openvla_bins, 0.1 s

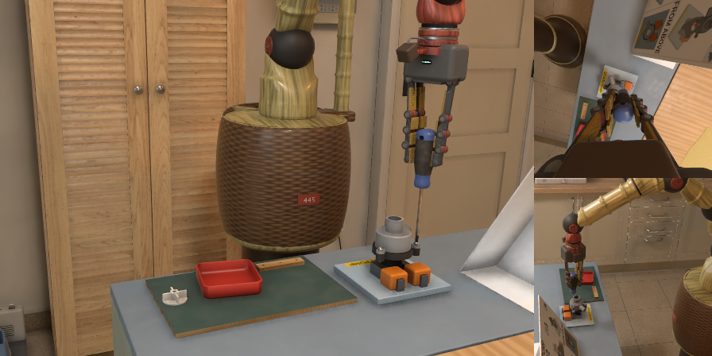R 270 -44 989, -3 97 25, 69 21 -70, 30. Base. Camera 445, 2 -97 -26

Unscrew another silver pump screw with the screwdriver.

127 128 128 130 85 116 41 128 128 128
